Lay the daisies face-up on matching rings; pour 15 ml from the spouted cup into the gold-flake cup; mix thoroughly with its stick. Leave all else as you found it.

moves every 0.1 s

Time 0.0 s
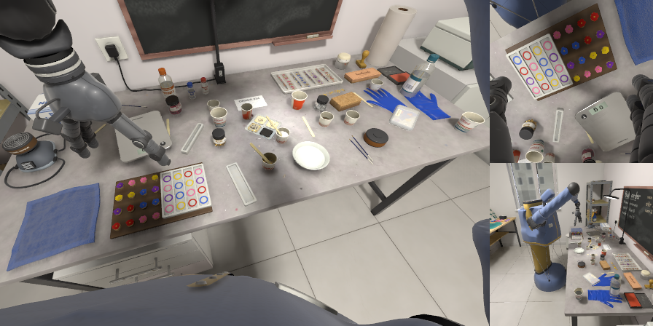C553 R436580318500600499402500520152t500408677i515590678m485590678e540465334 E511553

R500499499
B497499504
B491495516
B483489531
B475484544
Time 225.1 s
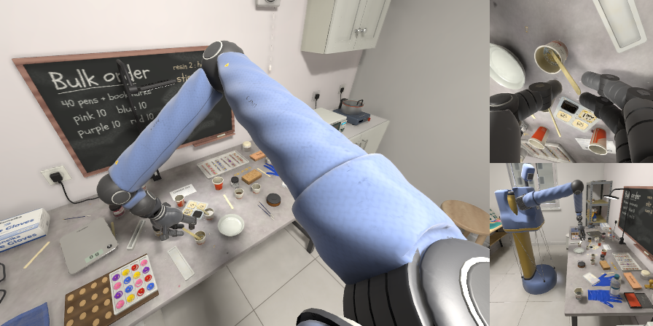C536 R442671373527591531405530495024t500476676i515522678m485522678e489522384 E466536

R495490498
R492485497
R490481496e490482489
R491475495e487468483
R494469495e496469487
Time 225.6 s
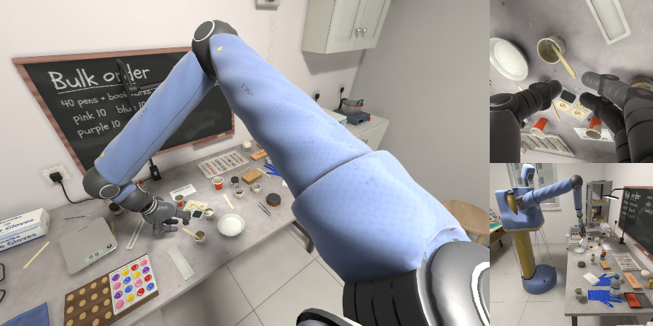C536 R438661372527591532405530495024t500476676i515522678m485522678e486512380 E466536

R496466495e505476493
R498467496e506480494
R498475497500501499500e502482493
R498484498e497485492
R498491498e498491495
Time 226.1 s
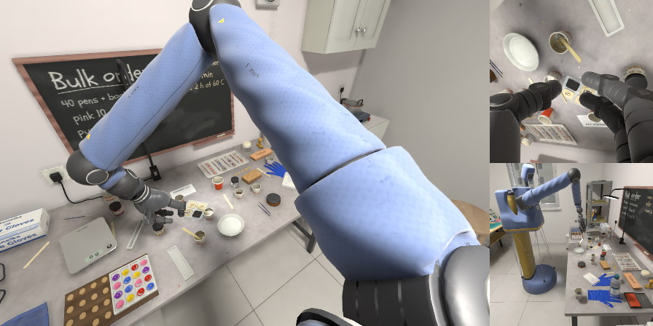C536 R436648371528591532405531495024t500476676i515522678m485522678e487499375 E466536

hold
hold
hold
R500498499
hold
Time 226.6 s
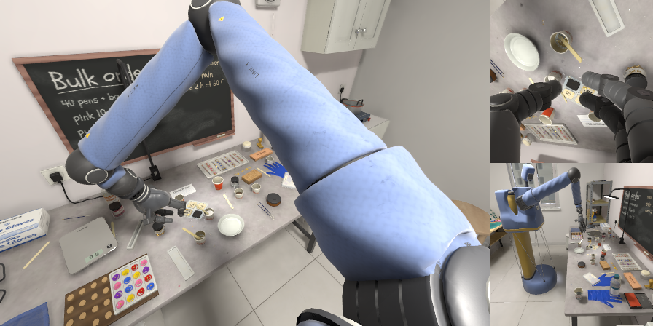C536 R436647371528591531405531495024t500476676i515522678m485522678e487498375 E466536

R500498499
hold
hold
hold
hold
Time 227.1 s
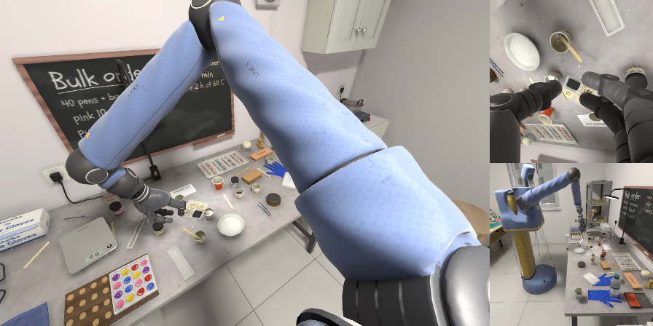C536 R436647371528591531405531495024t500476676i515522678m485522678e487498375 E466536

hold
hold
hold
hold
hold
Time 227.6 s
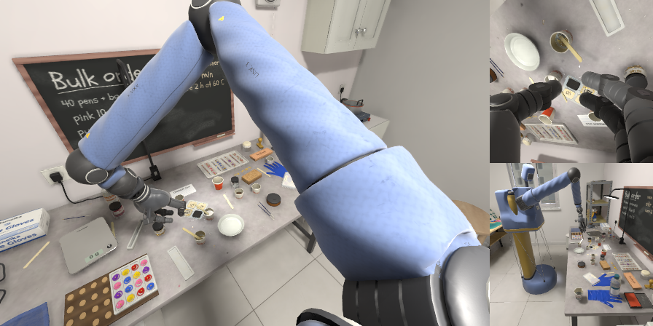C536 R436647371528591531405531495024t500476676i515522678m485522678e487498375 E466536

hold
hold
hold
hold
hold
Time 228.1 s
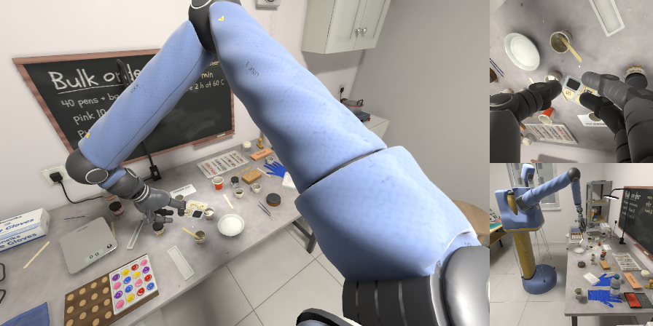C536 R436647371528591531405531495024t500476676i515522678m485522678e487498375 E466536

done
